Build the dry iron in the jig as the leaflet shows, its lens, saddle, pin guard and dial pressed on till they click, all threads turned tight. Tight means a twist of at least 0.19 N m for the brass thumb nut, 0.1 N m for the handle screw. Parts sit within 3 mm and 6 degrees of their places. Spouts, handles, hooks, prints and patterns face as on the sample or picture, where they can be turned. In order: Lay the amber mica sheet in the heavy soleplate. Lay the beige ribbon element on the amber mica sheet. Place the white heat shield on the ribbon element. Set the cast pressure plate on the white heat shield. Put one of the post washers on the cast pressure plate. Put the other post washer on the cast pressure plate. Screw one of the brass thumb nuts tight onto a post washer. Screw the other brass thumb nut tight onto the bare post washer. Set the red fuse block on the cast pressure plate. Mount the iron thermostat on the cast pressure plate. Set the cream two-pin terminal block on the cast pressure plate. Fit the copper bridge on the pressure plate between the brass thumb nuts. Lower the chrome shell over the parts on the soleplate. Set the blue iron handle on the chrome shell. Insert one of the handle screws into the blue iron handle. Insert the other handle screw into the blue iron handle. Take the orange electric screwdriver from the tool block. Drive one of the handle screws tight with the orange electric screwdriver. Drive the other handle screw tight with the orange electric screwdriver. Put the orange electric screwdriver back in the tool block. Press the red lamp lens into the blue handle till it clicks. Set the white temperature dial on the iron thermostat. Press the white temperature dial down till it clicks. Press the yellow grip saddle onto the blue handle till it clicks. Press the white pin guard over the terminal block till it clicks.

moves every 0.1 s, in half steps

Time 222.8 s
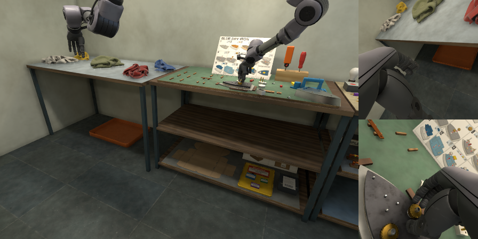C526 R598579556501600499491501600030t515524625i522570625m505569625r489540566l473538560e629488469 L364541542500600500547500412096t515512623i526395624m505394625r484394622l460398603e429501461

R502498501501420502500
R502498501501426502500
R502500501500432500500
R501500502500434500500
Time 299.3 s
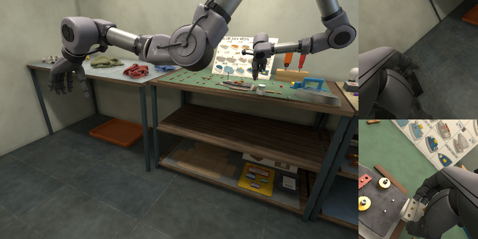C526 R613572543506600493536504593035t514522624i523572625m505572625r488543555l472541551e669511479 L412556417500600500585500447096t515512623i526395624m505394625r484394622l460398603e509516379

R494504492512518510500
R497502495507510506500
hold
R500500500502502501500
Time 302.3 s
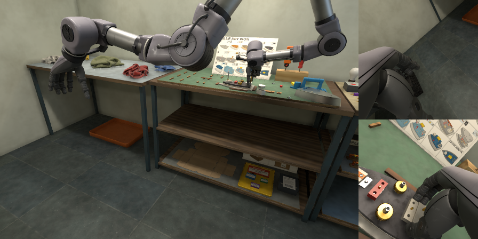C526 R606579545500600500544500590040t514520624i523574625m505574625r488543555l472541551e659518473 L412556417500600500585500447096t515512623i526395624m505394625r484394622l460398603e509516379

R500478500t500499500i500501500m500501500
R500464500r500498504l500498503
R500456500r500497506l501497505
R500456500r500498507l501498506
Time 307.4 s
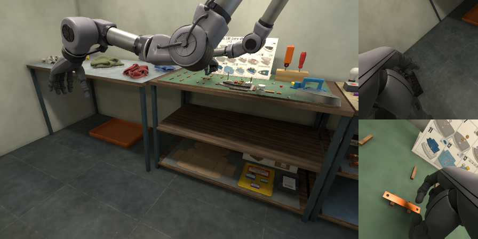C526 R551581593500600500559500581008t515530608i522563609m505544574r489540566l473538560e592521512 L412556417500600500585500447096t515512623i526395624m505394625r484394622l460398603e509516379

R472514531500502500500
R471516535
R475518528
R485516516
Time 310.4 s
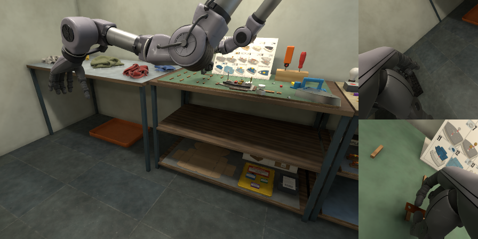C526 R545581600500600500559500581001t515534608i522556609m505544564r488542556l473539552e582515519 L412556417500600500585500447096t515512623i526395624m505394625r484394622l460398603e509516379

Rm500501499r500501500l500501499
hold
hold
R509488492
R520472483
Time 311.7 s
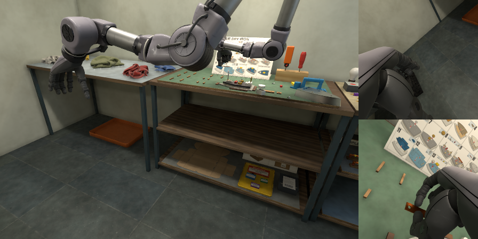C526 R568563577500600500558500581001t515534608i522556609m505545563r488543556l472540551e614528502 L412556417500600500585500447096t515512623i526395624m505394625r484394622l460398603e508516379

R576502424
R576502426
R573502428500498500500
R571506429
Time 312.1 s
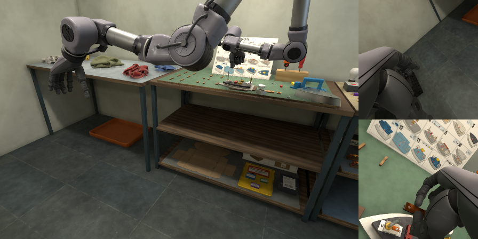C526 R586563559500600501558500582001t515534608i522556609m505545563r488543556l472540551e633528489 L412556417500600500585500447096t515512623i526395624m505394625r484394622l460398603e508516379

R556524444
R536542463
R518550482
R506546493
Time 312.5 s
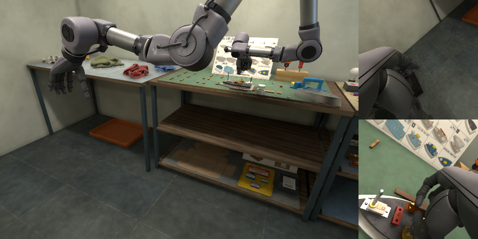C526 R593571552500600500558500582001t515534608i522556609m505545563r488543556l472540551e642526480 L412556417500600500585500447096t515512623i526395624m505394625r484394622l460398603e509516379

R500532500
R500520500
R500510500
R500504500
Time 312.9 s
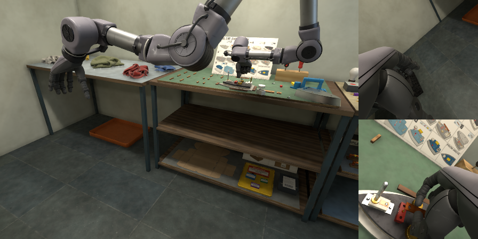C526 R593575552500600500558500582001t515534608i522556609m505545563r488543556l472540551e642526479 L412556417500600500585500447096t515512623i526395624m505394625r484394622l460398603e509516379

hold
hold
R500506500498500499500
R500510500
R499512502498498501500
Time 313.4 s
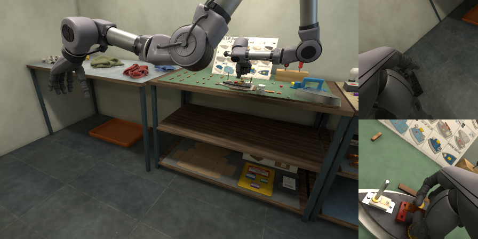C526 R593576552500600499558500582001t515534608i522556609m505545563r488543556l472540551e641526479 L412556417500600500585500447096t515512623i526395624m505394625r484394622l460398603e509516379

R498512501
R500512500
R498510499
R500506500
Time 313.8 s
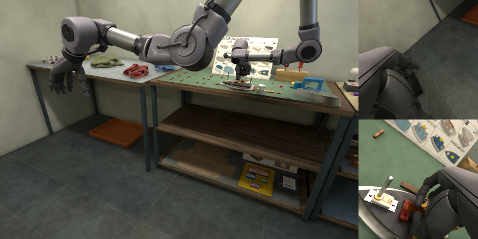C526 R593579552500600499557501582001t515534608i522556609m505545563r488543556l472540551e641526479 L412556417500600500585500447096t515512623i526395624m505394625r484394622l460398603e509516379

R502504501
hold
R500502500
R498502501
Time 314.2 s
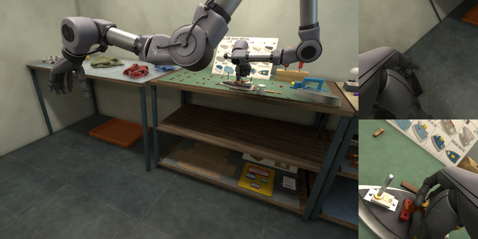C526 R593580552500600499557501582001t515534608i522556609m505545563r488543556l472540551e641526479 L412556417500600500585500447096t515512623i526395624m505394625r484394622l460398603e509516379

hold
R498502499
hold
R501502498
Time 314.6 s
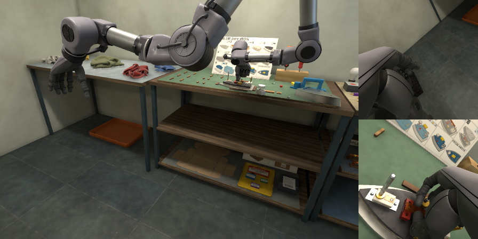C526 R592580552500600499557501582001t515534608i522556609m505545563r488543556l472540551e641527479 L412556417500600500585500447096t515512623i526395624m505394625r484394622l460398603e509516379

hold
R502502501
hold
hold
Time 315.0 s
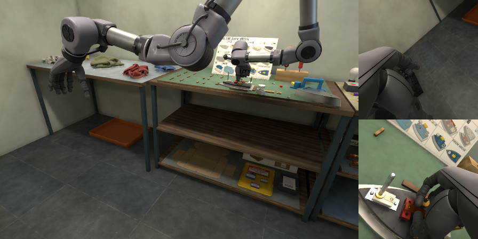C526 R593581552500600499557501582001t515534608i522556609m505545563r488543556l472540551e641526479 L412556417500600500585500447096t515512623i526395624m505394625r484394622l460398603e509516379

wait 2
Rt501503499i500497499
Rt501500500i500499500
Rt500499500i500501500
hold
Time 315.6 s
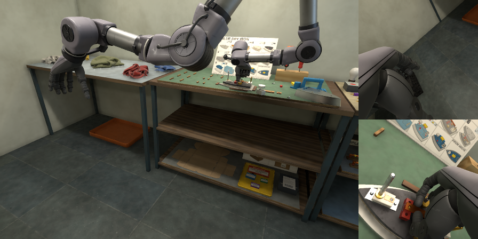C526 R593581552500600499557501582001t516534608i522556610m505545563r488543556l472540551e641526479 L412556417500600500585500447096t515512623i526395624m505394625r484394622l460398603e509516379

Rt499498500i500502500
Rt500496500i501505500m500499505r500498504l500499503
Rt500497500m500498507r500499505l501498505
Rm500499509r500499505l501498506
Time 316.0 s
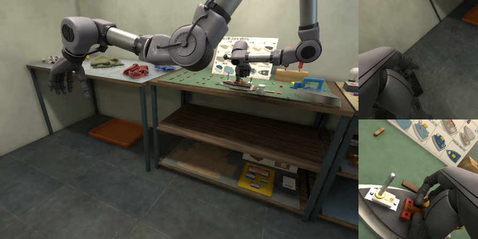C526 R593581552500600499557501582006t515531608i522561610m505544567r488541559l473539554e641526479 L412556417500600500585500447096t515512623i526395624m505394625r484394622l460398603e509516379

Rm500500506r500499505l500499505
Rm500501504r500499505
R500494500498500499500m500500502r500499504l500500502
R500480500
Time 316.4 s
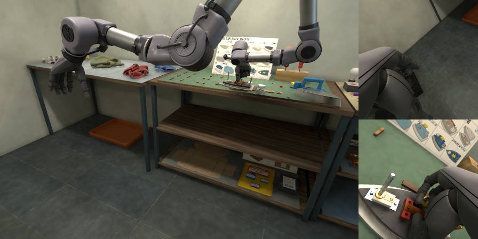C526 R593580552500600498557501582007t515530608i522562610m505544573r489540565l473538559e641526479 L412556417500600500585500447096t515512623i526395624m505394625r484394622l460398603e509516379

R500460500m500500501
R500442500
R500438500
R500444500
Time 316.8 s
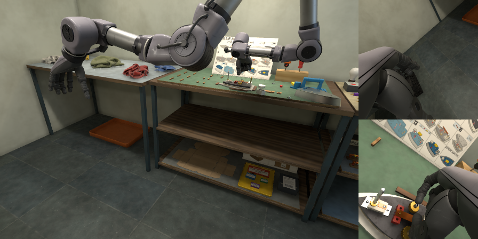C526 R593571552500600498557502582007t515530608i522562610m505544574r489540566l473538559e643526481 L412556417500600500585500447096t515512623i526395624m505394625r484394622l460398603e509516379

R500458500
R500472500
R500486500
R499494502
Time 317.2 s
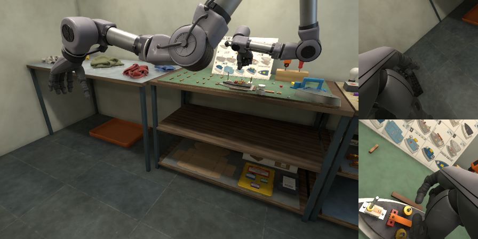C526 R593563552500600498557502582007t515530608i522562610m505544574r489540566l473538559e643526482 L412556417500600500585500447096t515512623i526395624m505394625r484394622l460398603e509516379

R498496501
hold
hold
hold
Rt500499502i500503502m500500501
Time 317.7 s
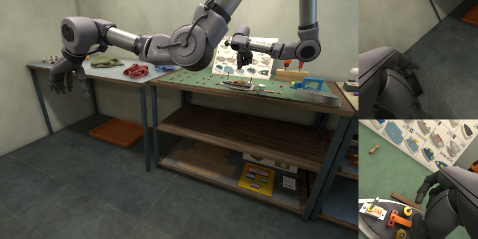C526 R592563552500600498557502582007t515530608i522562610m505544574r489540566l473538559e643526483 L412556417500600500585500447096t515512623i526395624m505394625r484394622l460398603e509516379

Rt499487511i502519507m500505513r500500506l500500501
Rt499463515i504545506m500528535r500510529l500499515
Rt500442502i506560495m500567536r497549547l496522541
Rt501448489i505548489m500583516r493585531l487565538
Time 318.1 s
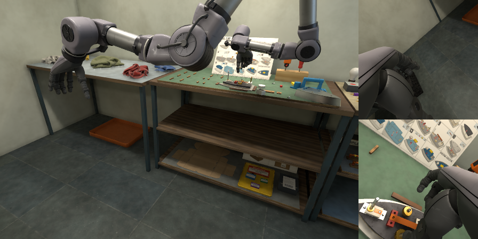C526 R592563552500600498557502582076t514496624i526604617m505570609r488550597l473537578e643526483 L412556417500600500585500447096t515512623i526395624m505394625r484394622l460398603e509516379

Rt501467483i503528487r493576510l482586506
Rr496544491l486566482
Rt501495495m500509495r498517491
Rr499509494l498508491
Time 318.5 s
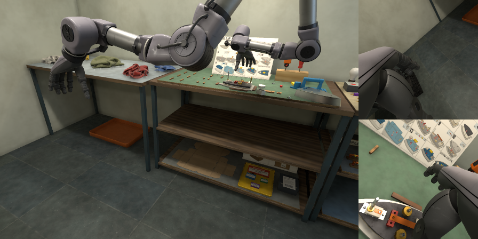C526 R592563552500600498557502582096t515463607i529632604m505632606r482627606l456623585e643526483 L412556417500600500585500447096t515512623i526395624m505394625r484394622l460398603e509516379

Rt500499499 B499502496
B494508486
B486518472
B479528458
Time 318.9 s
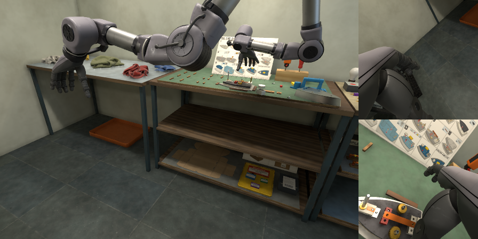C526 R597562549500600498560502580096t515463607i529632604m505633605r481633602l455625581e645526477 L412556421500600500583500444096t515512623i526395624m505394625r484394622l460398603e507516378

B474536445
B470542434
B467546428
B465548426
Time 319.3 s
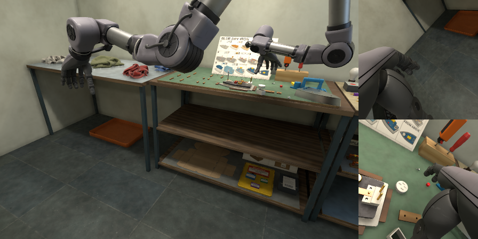C526 R620562525499600498574502568096t515463607i529632604m505633605r481633602l455625581e654526446 L414556432500600500571500430096t515512623i526395624m505394625r484394622l460398603e500516374

B465549424
B467547428
R499500502 B470543433
B474537443
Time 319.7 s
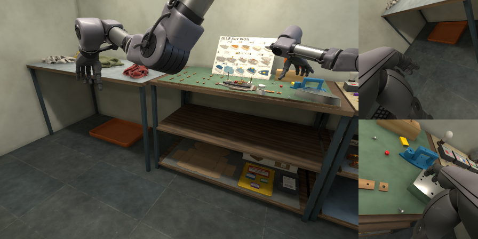C526 R640563492499600498586502551096t515463607i529632604m505633605r481633602l455625581e657526408 L419556445500600500555500416096t515512623i526395624m505394625r484394622l460398603e491516371

R499500502501500498500 B480528457
B486519470
B493509485
hold
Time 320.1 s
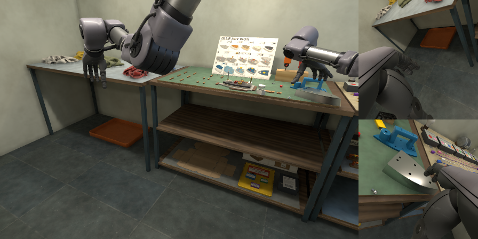C526 R647563476499600498591502542096t515463607i529632604m505633605r481633602l455625581e655526391 L422556451500600500546500411096t515512623i526395624m505394625r484394622l460398603e487516370

hold
hold
hold
hold
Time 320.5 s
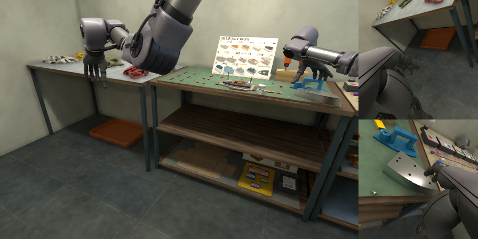C526 R647563477499600498591501542096t515463607i529632604m505633605r481633602l455625581e655526392 L423556451500600500546500411096t515512623i526395624m505394625r484394622l460398603e487516370

hold
R515502513500494500500i500499501m500499501r500500501l500499501
R533506524500486500500t500504502i499496504m500496504r500496504l501496505
R551510538500476500500t500507505i499492507m500492507r501493507l501494508
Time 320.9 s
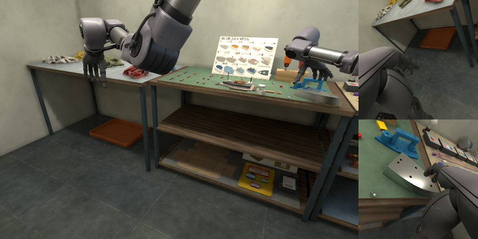C526 R650563479499600498589501546096t515463607i529631605m505632606r481632603l455624583e660524394 L422556451500600500546500411096t515512623i526395624m505394625r484394622l460398603e487516370

R560512545500470500500t500508508i499490509m500490509r501490509l502492509
R561512547502466501500t500511508i499489509m500489509r501489509l502491509
R559510547502464501500t500508505i499489508m500489508r501489508l502491508
R558510544502462501500t500504502i499495504m500495504r501494504l501497503
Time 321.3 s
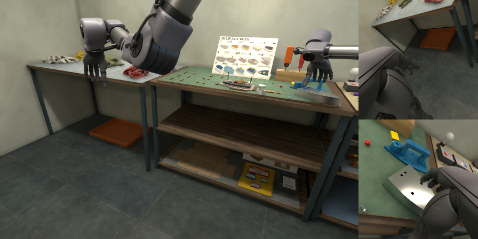C526 R662566489500600498575501566096t515475616i527618616m505619617r483619614l458613594e684512401 L423556451500600500546500411096t515512623i526395624m505394625r484394622l460398603e487516370

R558512544502462501500t500500501i500496503m500496503r500496503l501497503
R558512544502464501500
R555510545502468501500t499500500
R551508540502474501500t500501499
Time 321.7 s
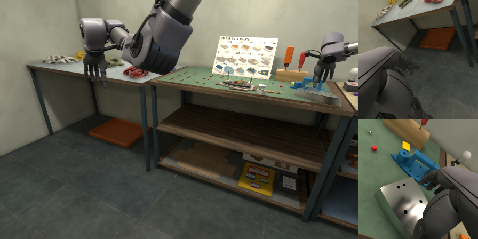C526 R673568497500600499558501582096t515476618i527615619m505616620r483616617l458611597e701493410 L423556451500600500546500411096t515512623i526395624m505394625r484394622l460398603e487516370

R542508533502480501500t500503500
R527506521502488501500t500501500i500498500m500499500
R516504511502494501500t500501500i500500499m500499500
R507502506i500501500m500499500
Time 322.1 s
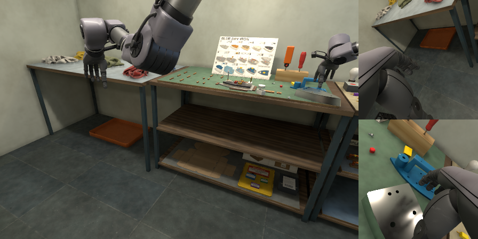C526 R681570503499600500546501589096t515478618i527613619m505615620r483615617l458610597e705485415 L423556451500600500546500411096t515512623i526395624m505394625r484394622l460398603e487516370

R503502503501498498500m500501500
Rm500501500
Ri500499500
hold
hold
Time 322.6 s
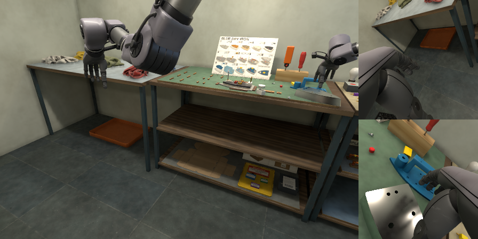C526 R681570503500600500545500589096t515479618i527614619m505616620r483615617l458610597e705486415 L423556451500600500546500411096t515512623i526395624m505394625r484394622l460398603e487516370

R500482500498500499500
R499466502495496496500
R500468506481484486500
R496484507464472475500
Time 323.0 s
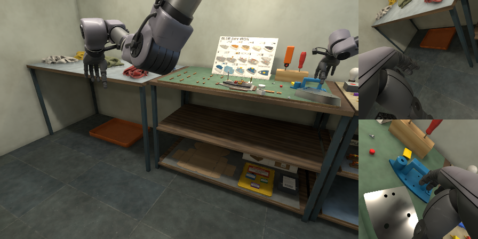C526 R682565504505600494541503591096t515479618i527614619m505616620r483615617l458610597e708477422 L423556451500600500546500411096t515512623i526395624m505394625r484394622l460398603e487516370

R490494505452460471500
R489498503449454477500
R494496505447448482500
R495496503447446489500
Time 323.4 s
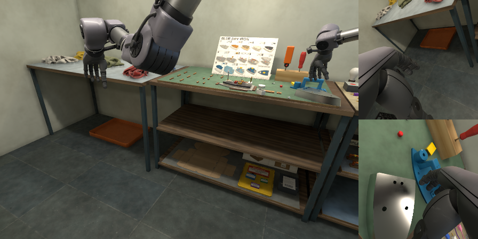C526 R681564503527590465514532594096t515479618i527614619m505616620r483615617l458610597e700490426 L422556451500600500546500411096t515512623i526395624m505394625r484394622l460398603e487516370

R493496502449442497500
R494498500453440505500
R496498499457440510500
R497500497459440517500
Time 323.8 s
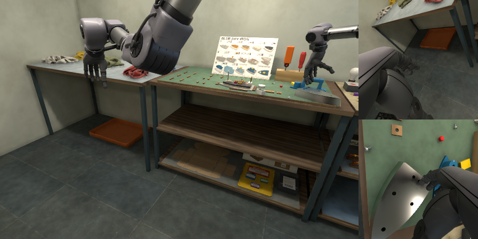C526 R680563503544576451476562575096t515479618i527614619m505616620r483615617l458610597e692497433 L423556451500600500546500411096t515512623i526395624m505394625r484394622l460398603e487516370

R497500495465438525500
R497500495470438531500
R501500496477436535500
R501502496484438539500
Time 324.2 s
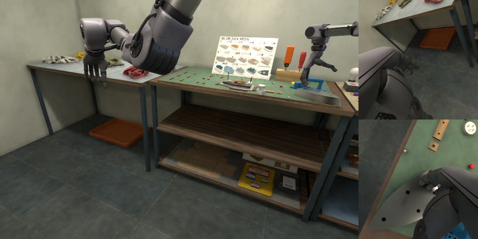C526 R680563502549575456435565540096t515479618i527614619m505616620r483615617l458610597e690496438 L423556451500600500546500411096t515512623i526395624m505394625r484394622l460398603e487516370

R502502494490440541500
R504502495494440542500
R504502495499442546500
R505502497505444547500
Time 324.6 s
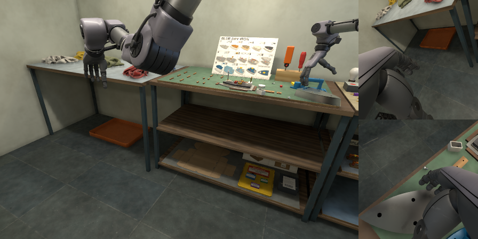C526 R680564502539588473409541502096t515479618i527614619m505616620r483615617l458610597e693491441 L422556451500600500546500411096t515512623i526395624m505394625r484394622l460398603e487516370

R507502496511446549500
R506504495515448548500
R506504495516456544500
R506506495516464538500
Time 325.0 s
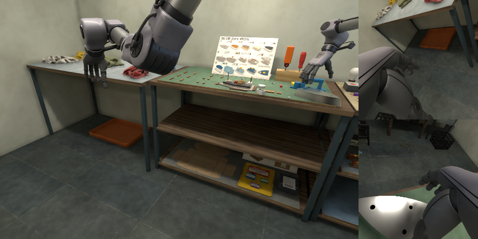C526 R680565502514599492405511469096t515479618i527614619m505616620r483615617l458610597e696486442 L423556451500600500546500411096t515512623i526395624m505394625r484394622l460398603e487516370

R505512497513474527500
R502520499508482517500
R498522499
R498518499
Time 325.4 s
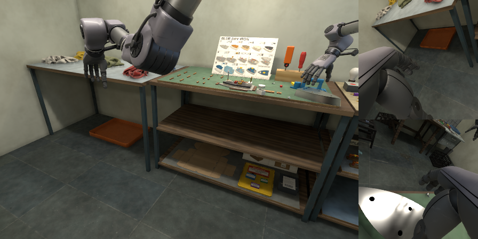C526 R680568501500600500410500457096t515479618i527614619m505616620r483615617l458610597e693488442 L423556451500600500546500411096t515512623i526395624m505394625r484394622l460398603e487516370

R500512500
R502506501500500500500
hold
R500500500
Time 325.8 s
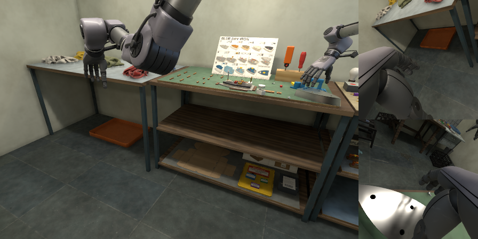C526 R680570502500600500410500457096t515479618i527614619m505616620r483615617l458610597e692490443 L423556451500600500546500411096t515512623i526395624m505394625r484394622l460398603e487516370

hold
hold
R502518501
R502538501
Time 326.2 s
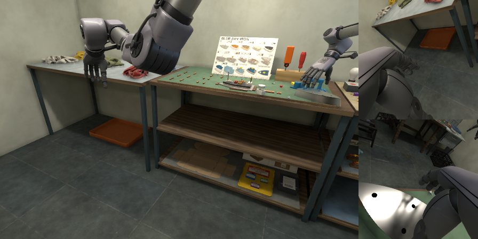C526 R681572502500600500410500457096t515479618i527614619m505616620r483615617l458610597e691491443 L423556451500600500546500411096t515512623i526395624m505394625r484394622l460398603e487516370

R498544499500500500500
R500540500
R502532501
R502528501
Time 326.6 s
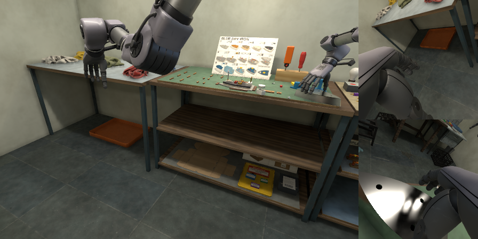C526 R681580501500600500410500457096t515479618i527614619m505616620r483615617l458610597e684497445 L423556451500600500546500411096t515512623i526395624m505394625r484394622l460398603e487516370

R500526500
R500518500
R500510500
hold
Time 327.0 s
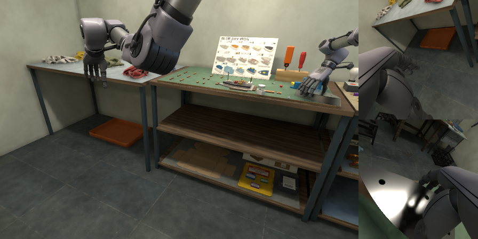C526 R681584501500600500410500456096t515479618i527614619m505616620r483615617l458610597e681499447 L423556451500600500546500411096t515512623i526395624m505394625r484394622l460398603e487516370

hold
Rt500502501m500498501r500497501l500498501
Rt500505503i500496502m500494503r501494503l501495503
Rt500508505i499493505m500491505r501491505l502493505
Rt500510505i499490506m500489504r501489504l502492506
Rt500511504i499490504m500489502r501489502l502491505
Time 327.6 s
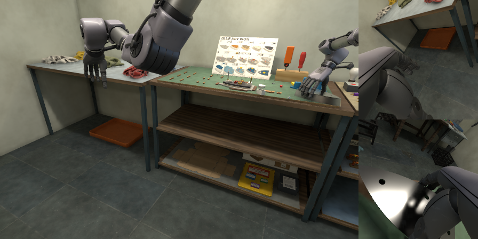C526 R681584501500600500410500456096t515484621i526610622m505609624r484608621l460605601e681499447 L423556451500600500546500411096t515512623i526395624m505394625r484394622l460398603e487516370

Rt500511502i499489502m500489500r501489500l502491505
Rt499500500i500501500m500499500r500499500l500499501
Rt499521504i500495502m500496501r500497501l500498501
Rt500545503i499482504m500491502r500494501l500499501
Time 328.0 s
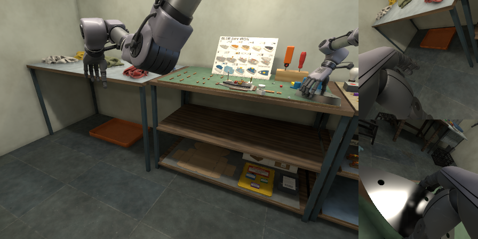C526 R681583502500600500410500456096t516488623i526604625m505602625r484602621l461599605e681499447 L423556451500600500546500411096t515512623i526395624m505394625r484394622l460398603e487516370

Rt502562497i498469504m500484501r501492501l500498501
Rt502560496r500492501l499498501
Ri498470503r500492501l499499500
R498502499i498470504l499498501
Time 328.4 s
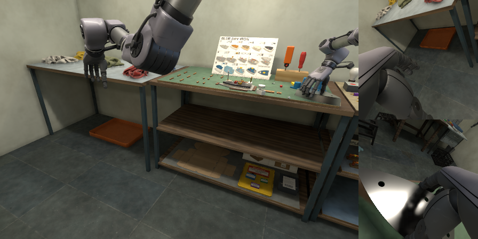C526 R681583502500600500410500456096t514490623i526603625m505601626r484601621l461599605e681499447 L423556451500600500546500411096t515512623i526395624m505394625r484394622l460398603e487516370

R496492499t504560496i498470504r500491501l499497501
R498480499t505560496i498470504l499497501
R500464500i498470504l499499500
R500456500t506558496i498472503r500490501l498504498
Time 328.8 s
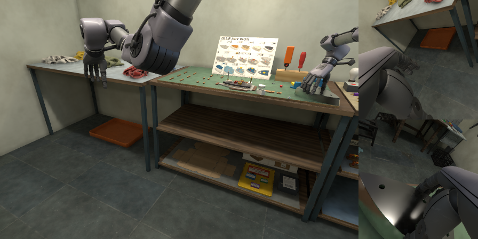C526 R680578501500600500410500456092t513492624i525599626m505600626r484601621l461597606e685497445 L422556451500600500546500411096t515512623i526395624m505394625r484394622l460398603e487516370

R500462500
R500476500i498476502l499504498
R498488501t504554492i498477498m500483498r500492501l499501499
Rt497489501i500500497m500483500r501487501l503485505
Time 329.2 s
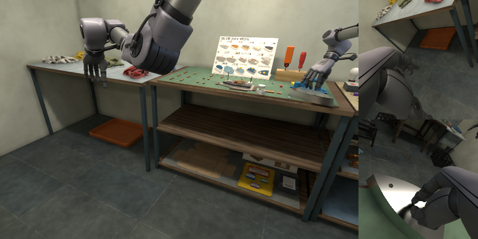C526 R680573501500600500410500456010t518550620i522568629m505583625r485591623l461600604e690493443 L422556451500600500546500411096t515512623i526395624m505394625r484394622l460398603e487516370

Rt496477504i500499496m500484500r502481499l506470506
Rt497472504i501505498m500493500r501485499l504481504
Rt499482501i501506499m500503500r500496499l502491501
Rt500486500i501510500m500509500r500505500l499504500
